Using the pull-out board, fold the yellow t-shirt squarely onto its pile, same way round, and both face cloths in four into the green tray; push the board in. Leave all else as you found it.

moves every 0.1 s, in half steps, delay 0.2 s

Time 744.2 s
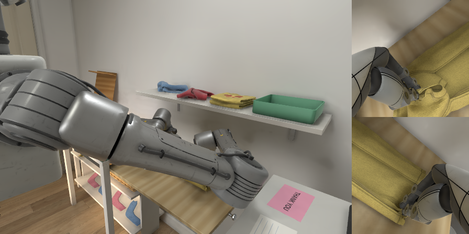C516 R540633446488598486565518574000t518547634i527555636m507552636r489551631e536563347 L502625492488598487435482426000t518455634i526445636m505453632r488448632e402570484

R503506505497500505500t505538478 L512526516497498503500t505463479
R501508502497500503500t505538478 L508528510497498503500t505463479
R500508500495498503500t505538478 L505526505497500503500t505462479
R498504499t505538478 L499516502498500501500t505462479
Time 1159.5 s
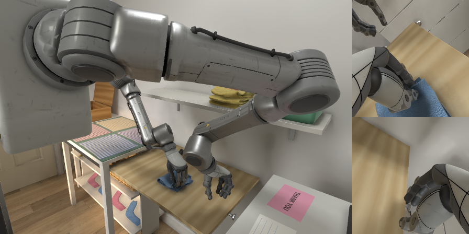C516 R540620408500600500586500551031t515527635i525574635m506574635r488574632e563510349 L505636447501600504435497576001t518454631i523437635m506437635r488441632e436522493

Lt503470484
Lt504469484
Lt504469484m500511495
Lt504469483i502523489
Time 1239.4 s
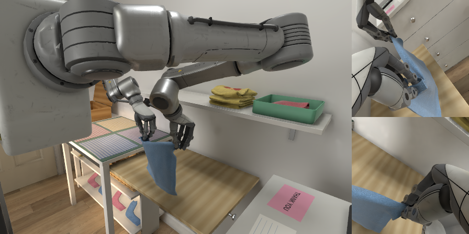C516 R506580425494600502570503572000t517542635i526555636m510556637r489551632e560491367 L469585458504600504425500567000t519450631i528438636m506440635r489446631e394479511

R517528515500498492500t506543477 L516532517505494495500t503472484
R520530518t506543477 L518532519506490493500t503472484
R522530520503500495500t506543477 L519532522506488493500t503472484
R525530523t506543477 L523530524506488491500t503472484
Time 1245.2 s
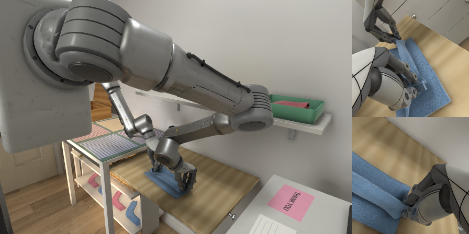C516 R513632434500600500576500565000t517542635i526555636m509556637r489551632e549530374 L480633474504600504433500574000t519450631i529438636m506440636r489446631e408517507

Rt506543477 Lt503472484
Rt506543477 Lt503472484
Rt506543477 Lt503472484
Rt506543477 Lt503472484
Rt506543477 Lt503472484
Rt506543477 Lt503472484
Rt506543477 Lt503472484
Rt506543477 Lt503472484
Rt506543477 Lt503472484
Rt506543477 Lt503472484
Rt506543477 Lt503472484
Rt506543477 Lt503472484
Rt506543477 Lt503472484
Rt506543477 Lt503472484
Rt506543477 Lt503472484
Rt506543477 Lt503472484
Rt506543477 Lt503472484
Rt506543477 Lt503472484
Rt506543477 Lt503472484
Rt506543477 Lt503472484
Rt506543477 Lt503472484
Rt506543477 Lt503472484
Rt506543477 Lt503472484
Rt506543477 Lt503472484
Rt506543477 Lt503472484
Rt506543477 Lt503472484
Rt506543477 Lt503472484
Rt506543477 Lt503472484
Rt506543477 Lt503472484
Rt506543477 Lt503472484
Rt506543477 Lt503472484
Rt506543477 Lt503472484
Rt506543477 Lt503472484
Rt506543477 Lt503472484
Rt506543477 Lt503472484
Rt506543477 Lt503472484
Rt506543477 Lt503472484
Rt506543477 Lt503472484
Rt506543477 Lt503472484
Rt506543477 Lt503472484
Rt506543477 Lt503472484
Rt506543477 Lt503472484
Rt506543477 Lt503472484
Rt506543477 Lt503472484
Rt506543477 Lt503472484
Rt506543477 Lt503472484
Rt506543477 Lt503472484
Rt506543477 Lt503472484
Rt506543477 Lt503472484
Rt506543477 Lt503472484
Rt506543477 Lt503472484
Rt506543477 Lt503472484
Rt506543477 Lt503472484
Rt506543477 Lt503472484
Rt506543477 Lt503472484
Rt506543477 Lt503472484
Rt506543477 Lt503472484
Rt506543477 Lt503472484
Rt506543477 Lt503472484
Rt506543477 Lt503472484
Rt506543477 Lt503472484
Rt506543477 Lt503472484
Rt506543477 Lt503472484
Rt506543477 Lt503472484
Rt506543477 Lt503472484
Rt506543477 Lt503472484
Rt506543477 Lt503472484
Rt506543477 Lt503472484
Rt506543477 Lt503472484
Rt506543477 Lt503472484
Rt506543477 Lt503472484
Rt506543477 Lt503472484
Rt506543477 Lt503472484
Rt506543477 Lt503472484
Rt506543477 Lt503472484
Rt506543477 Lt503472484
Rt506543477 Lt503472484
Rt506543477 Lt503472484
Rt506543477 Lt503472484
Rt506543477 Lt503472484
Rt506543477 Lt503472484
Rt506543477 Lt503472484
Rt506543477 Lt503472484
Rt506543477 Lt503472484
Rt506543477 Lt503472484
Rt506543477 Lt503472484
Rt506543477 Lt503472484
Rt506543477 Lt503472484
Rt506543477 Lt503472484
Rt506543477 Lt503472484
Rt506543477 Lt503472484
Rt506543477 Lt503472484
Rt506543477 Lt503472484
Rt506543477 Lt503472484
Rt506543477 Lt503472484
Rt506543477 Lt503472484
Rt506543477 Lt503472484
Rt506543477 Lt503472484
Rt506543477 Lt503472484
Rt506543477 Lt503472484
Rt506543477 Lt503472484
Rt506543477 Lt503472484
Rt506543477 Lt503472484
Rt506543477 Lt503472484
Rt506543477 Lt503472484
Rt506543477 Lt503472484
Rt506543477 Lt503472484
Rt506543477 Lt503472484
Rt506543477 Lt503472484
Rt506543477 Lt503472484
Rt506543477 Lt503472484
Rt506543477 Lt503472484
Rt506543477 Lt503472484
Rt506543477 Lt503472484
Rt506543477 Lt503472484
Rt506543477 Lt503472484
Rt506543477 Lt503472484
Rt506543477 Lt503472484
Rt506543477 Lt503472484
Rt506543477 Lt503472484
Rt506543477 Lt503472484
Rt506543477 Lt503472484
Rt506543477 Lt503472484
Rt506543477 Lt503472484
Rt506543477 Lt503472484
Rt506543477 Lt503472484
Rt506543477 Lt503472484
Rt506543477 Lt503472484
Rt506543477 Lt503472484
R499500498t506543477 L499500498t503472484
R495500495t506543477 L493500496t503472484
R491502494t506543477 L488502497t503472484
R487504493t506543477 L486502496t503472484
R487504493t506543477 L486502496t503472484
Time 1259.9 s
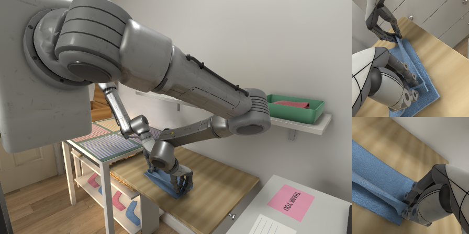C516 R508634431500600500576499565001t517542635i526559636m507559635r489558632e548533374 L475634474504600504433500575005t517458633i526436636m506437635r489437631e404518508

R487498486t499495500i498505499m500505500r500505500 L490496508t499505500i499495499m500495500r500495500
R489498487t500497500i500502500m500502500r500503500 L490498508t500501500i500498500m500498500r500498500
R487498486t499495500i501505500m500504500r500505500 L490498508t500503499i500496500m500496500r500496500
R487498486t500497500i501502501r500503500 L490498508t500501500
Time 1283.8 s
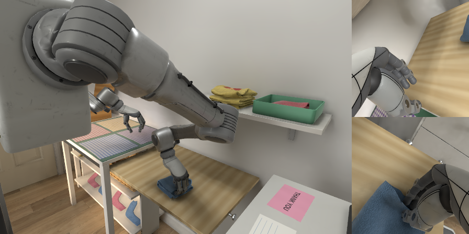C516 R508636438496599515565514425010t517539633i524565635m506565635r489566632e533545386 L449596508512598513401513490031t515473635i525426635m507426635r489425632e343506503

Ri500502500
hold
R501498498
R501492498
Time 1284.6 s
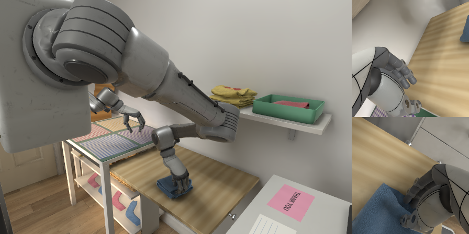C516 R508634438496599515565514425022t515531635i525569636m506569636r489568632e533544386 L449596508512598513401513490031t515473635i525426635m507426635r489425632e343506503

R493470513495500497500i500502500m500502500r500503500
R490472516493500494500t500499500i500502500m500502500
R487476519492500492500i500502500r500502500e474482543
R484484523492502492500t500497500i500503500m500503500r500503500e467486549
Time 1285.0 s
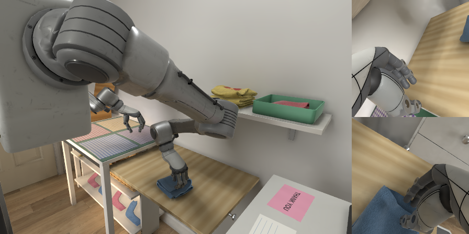C516 R507628440498599513565511425024t515530635i525570636m506571636r489571632e533542388 L449596508512598513401513490031t515473635i525426635m507426635r489425632e343505503

R483490527490502491500t500499500i500501500m500501500r500502500e458490549
R480496528490500491500t499496500i500504500m500504500r500504500e449488553
R478500529490500491500t500499500i500501500m500501500r500501500e442486555
R478500529490502491500t499496500i500504500m500504500r500504500
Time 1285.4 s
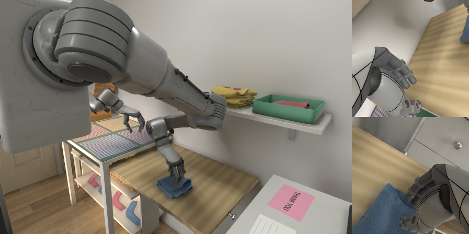C516 R504626445505600506565501424029t515528635i525573636m506574636r489574632e527540397 L449596508512598513401513490031t515473635i525426635m507426635r489425632e343506503

R478500527490502491500t500499500i500501500m500500499r500501500
R481502526490500491500t499496500i500504500m500503500r500504500
R482506522492500492500t499495500i500505500m500505500r500505500
R485512517494500492500
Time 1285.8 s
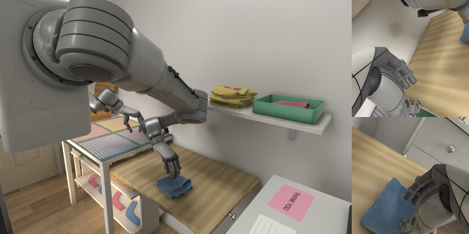C516 R499626451511599498564491424035t514525635i525576636m506576635r489577632e515538407 L449596508512598513401513490031t515473635i525426635m507426635r489425632e343506503

R489516512496500493500
R492518508495500495500
R495516505497500495500
R498508501499500498500
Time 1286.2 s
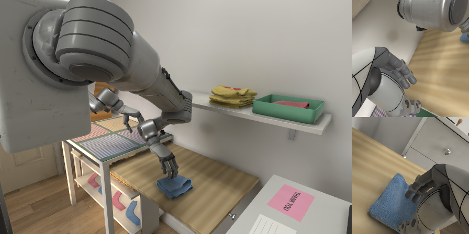C516 R497629455516598492563484424045t514521635i525581636m507581635r489582632e503540413 L449596508512598513401513490031t515473635i525426635m507426635r489425632e343506503

hold
hold
hold
hold
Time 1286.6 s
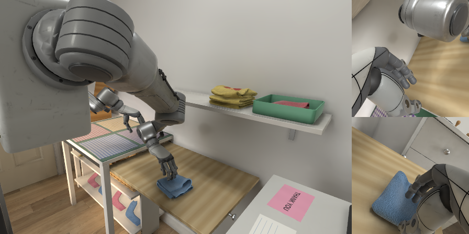C516 R496631456517598490563481425045t514521635i525581636m507581635r489582632e498541414 L449596508512598513401513490031t515473635i525426635m507426635r489425632e343506503

R496508499500502500500
R493520502500504500500
R494520500
R498514499
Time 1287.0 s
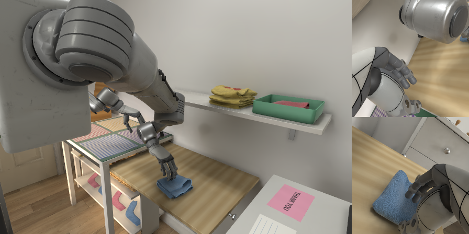C516 R496632456517598490562481424045t514521635i525581636m507581635r489582632e497541414 L449596508512598513401513490031t515473635i525426635m507426635r489425632e343506503

R503510497
R501510496
R501510496
R499508498t500502500i500498500m500497500r500497500e483512495
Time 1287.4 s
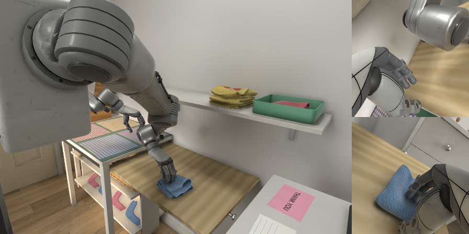C516 R496636457517598490562481423045t514521635i525581636m507581635r489582632e492543415 L449596508512598513401513490031t515473635i525426635m507426635r489425632e343506503

R501504496501500498500i500497500
R504502493499500498500t501504500m500498500
R504502493497500497500i500499500r500496499
R504502493497500497500t501507499i499497500m500499500r500494500
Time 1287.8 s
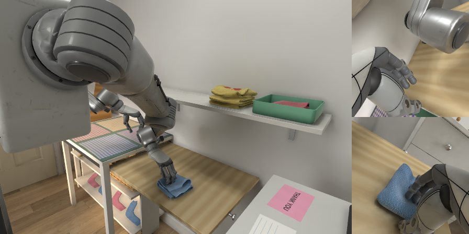C516 R496637456518598490561481424042t514522635i525580636m507580635r489580632e490545414 L449596508512598513401513490031t515473635i525426635m507426635r489425632e343506503

R504502491497500497500t501514497i499493499m500497500
R504502491497500497500t501514497i499492499m500496500r500495500
R504500493497500497500t501517495i499489497m500495499r500496499
R504500493499500498500t501514496i499489498m500495499r500496500
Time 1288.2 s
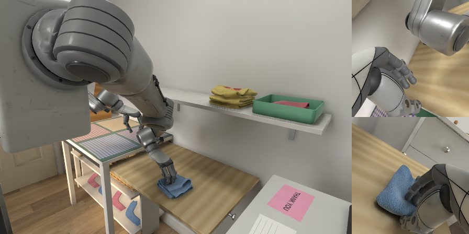C516 R497637456520597487561477424026t516533633i524575635m506576635r489575632e487546414 L449596508512598513401513490031t515473635i525426635m507426635r489425632e343506503

Rt500510497i500491498m500495499r500496500
Rt499506498r500496500e493510496
R499502496500500500500t499505499m500496500
R502502494t499507498i499492498m500495499r500497500
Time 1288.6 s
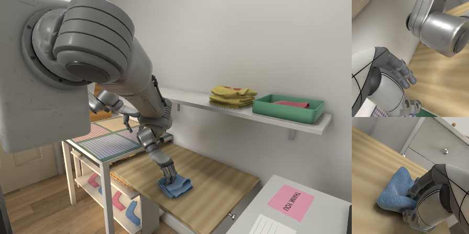C516 R497637455521597485561475425011t518544630i524569634m506572634r489571632e485546415 L449596508512598513401513490031t515473635i525426635m507426635r489425632e343506503

R502500494499500498500t500507498r500497500
Rt499505499i499494499r500497500e485506500
R502502494t499501500i500496499m500498500r500497500
Rt499500500i500497499e497510495
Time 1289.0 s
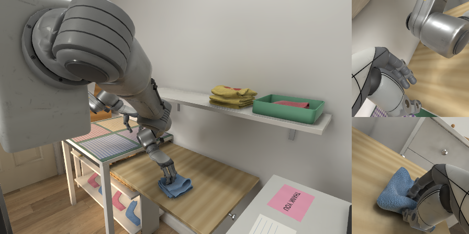C516 R497637455522596484560473425009t518543631i524567634m506570634r489569632e484547414 L449596508512598513401513490031t515473635i525426635m507426635r489425632e343506503

R502502492501500498500t500507498i499493498m500496499
R503502490499500498500t500512496i499491498m500495499
R502502492499500498500t500512496
Rt500512496i499491497m500495499r500498500
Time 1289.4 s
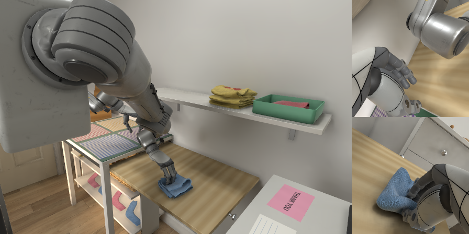C516 R498637454523596483560472425009t517543631i524567634m507569634r489567632e484548413 L449596508512598513401513490031t515473635i525426635m507426635r489425632e343506503

Rt500512496r500498500
Rt500512496i499491497r500497500
Rt500512495m500494498
Rt500513495
Rt500513495r500498499
R502500494t500513496
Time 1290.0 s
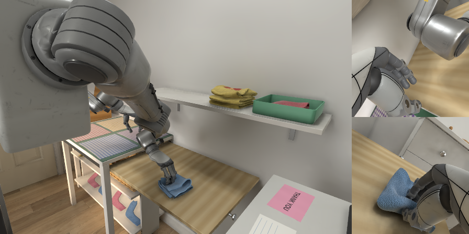C516 R498637454524595482560471425008t518543631i524566635m507568635r489566632e483548414 L449596508512598513401513490031t515473635i525426635m507426635r489425632e343506503

R503494495t500513495
R504486493503500503500t500513495i499490497
R506478491t501513495
R509472488505500503500t501513495r500498500
R510464486505500503500t501513495r500498500e561488489
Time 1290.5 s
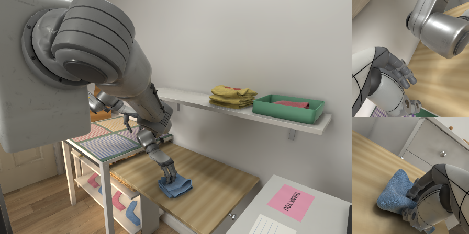C516 R498636454523596483560472425008t518543632i524566635m507568635r489565632e487548412 L449596508512598513401513490031t515473635i525426635m507426635r489425632e343506503

R511458482507498504500t501513495e568482491
R513452481507496504500t501513495e571472489
R518448478509496504500t501513495e575464488
R521442474509496504500t501513495e576456487
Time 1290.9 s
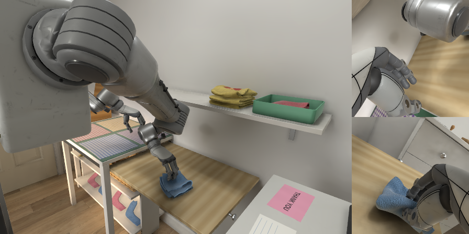C516 R500629452521597487561477424007t518543632i524566635m507567635r489564632e501547409 L449596508512598513401513490031t515473635i525426635m507426635r489425632e343505503

R522438473509496504500t501513495i499490497e576448487
R524434471509496504500t501513495e573436488
R526436470509496504500t501514495e568426491
R528440470507494504500t501514495m499494499r500499499e560420491
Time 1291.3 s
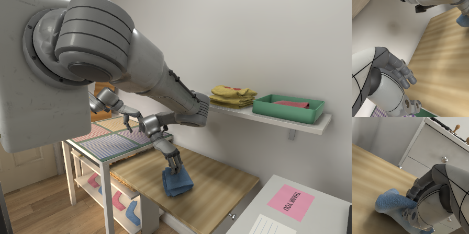C516 R504618448519598495564484425007t518543632i524566635m507567635r489564632e518538405 L449596508512598513401513490031t515473635i525426635m507426635r489425632e343506503

R529444468507494504500t501514495e551418495
R528446470505496503500t501515494i499490496m500494498r500498500e545414493
R526452472505496503500t501515494i499489496e534420496
R515470481t501515494e516448500
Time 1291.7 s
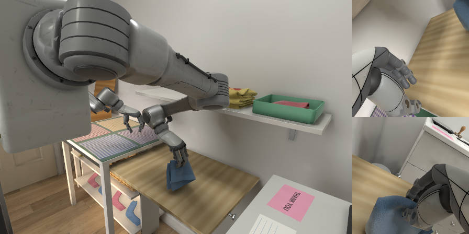C516 R509606442517599503568491427007t517543632i524565635m506566635r489563631e531523403 L449596508512598513401513490031t515473635i525426635m507426635r489425632e343505503

Rt501515494i499490497e504482501
R501496498t501515494
Rt501515494
R501498498t501516494
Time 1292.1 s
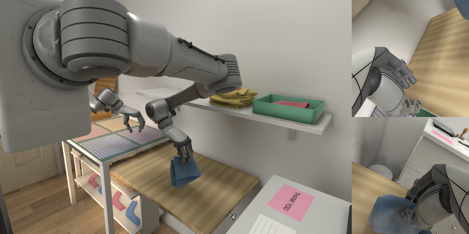C516 R512600439515599506569494428007t517543632i524565635m507566635r489562632e536511402 L449596508512598513401513490031t515473635i525426635m507426635r489425632e343505503

Rt501516494
Rt501516494
Rt501516494i499489496
Rt501516494
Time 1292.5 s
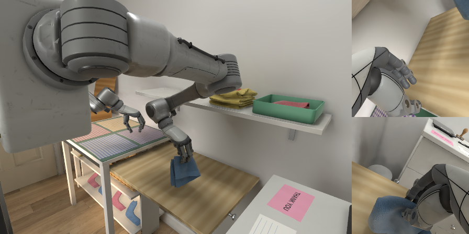C516 R512600439515599505569493428007t517543633i524565635m507566635r489562632e536511402 L449596508512598513401513490031t515473635i525426635m507426635r489425632e343506503

Rt501516494m500494498
Rt501516494 L501496498
R501488498t501516494e498492501 L501488496e505488503
R501474498t501516494r500499500e498476501 L499474496e505474503
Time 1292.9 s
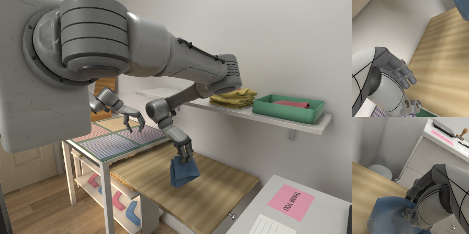C516 R512600439515599505569493428007t517543633i525565635m507566635r489562632e536512402 L449596508512598513401513490031t515473635i525426635m507426635r489425632e343506503

R499458496t501516494e498460501 L499458498e504460501
R499446496t501516494e499452502 L499444498e502450501
R499440498t501516494e502448501 L501438496e503446503
R501450498t501516494e499456502 L501450496e503456503
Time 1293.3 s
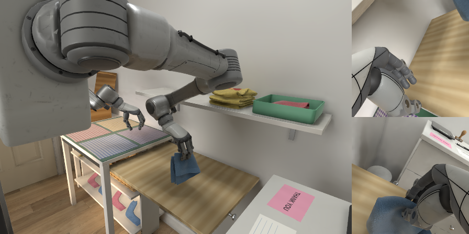C516 R512595439515599505569493428007t517543633i525565635m507566635r489562632e536507402 L449592508512598513401513490031t515473635i525426635m507426635r489425632e343500503

R501462496t501516494e498464501 L501462498e504464501
R501460496t501516494e498462501 L501460498e504462501
R499454498t501516494r500498499e498458501 L501454498e504456501
R499452498t501516494e498456501 L499452498e504456501
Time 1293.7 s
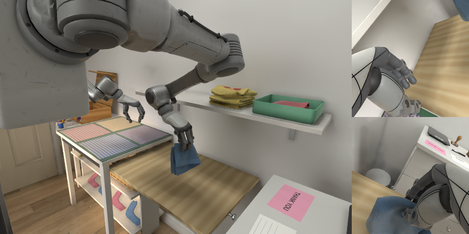C516 R512585439515599505569493428007t517543633i525565635m507566635r489562632e536497402 L449581508512598513401513490031t515473635i525426635m507426635r489425632e343491503

R499460496t501516494e495460503 L499460498e504462501
R501474496t501516494e495472503 L499474496e506476502
Rt501516494 L501488496
R501498498t501516494
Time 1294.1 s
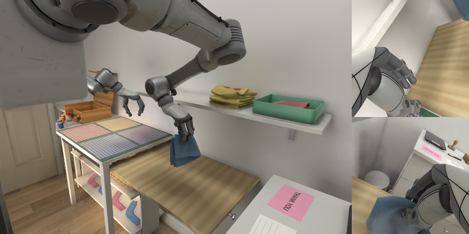C516 R512576439515599505569493428007t517543633i525565635m507566635r489561632e536488402 L449572508512598513401513490031t515473635i525426635m507426635r489425632e343481503

Rt501516494
Rt501516494
Rt501516493
Rt501516493
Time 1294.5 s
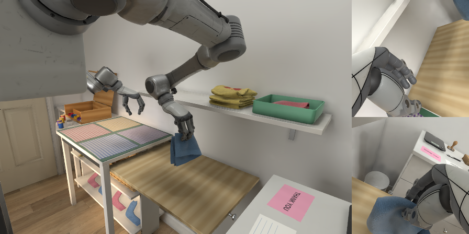C516 R512575439515599505569493428007t517543633i525565635m507566635r489561632e536487402 L449571508512598513401513490031t515473635i525426635m507426635r489425632e343480503

R502496494t501516494
R520480480500496500500t501516494e514460495
R542458459502494501500t501516494e528416487
R558442445502494499500t501516494e543402468
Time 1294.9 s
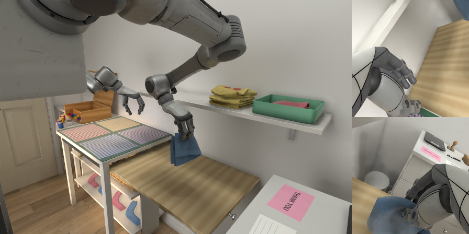C516 R512575439515599505569493428007t517543633i525565635m507566635r489561632e536487402 L449571508512598513401513490031t515473635i525426635m507426635r489425632e343480503

R559440439502494499500t501516494e549416453
R561440439502492501500t501516494e549434440
R561440441502492501500t501516494
R558440443501492498500t501516494
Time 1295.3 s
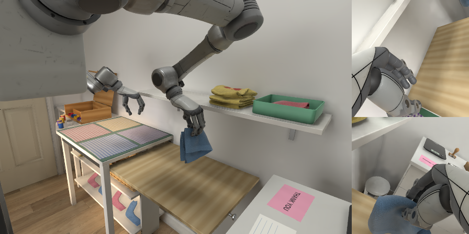C516 R522565430515598508572494431007t517543633i525565635m507566635r489561632e544470396 L449571508512598513401513490031t515473635i525426635m507426635r489425632e343480503

R556440444501494498500t501516493
R555440448500494500500t501516493
R552440449500494500500t501516494
R552438451t501516494
